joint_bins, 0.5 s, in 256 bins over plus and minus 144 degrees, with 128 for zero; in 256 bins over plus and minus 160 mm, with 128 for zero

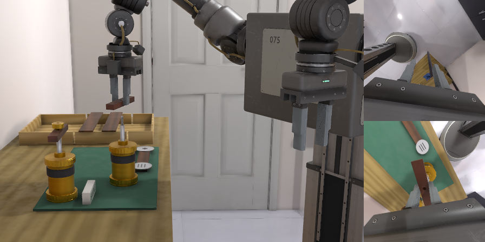R joints -34 135 35 127 -61 23 -56, 416 -360 242, 0 -1 -100, -59 81 -1, 23. L joints 138 42 -118 139 -68 27 92, 371 271 265, 0 0 -100, 100 -3 0, 43. Torso joints 768. Base. Camera 1001 803 483, -55 -81 -23, -83 56 0

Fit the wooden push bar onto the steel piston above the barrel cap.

125 130 128 128 130 126 114 24 128 128 128 128 128 128 128 101 128 128 128 128
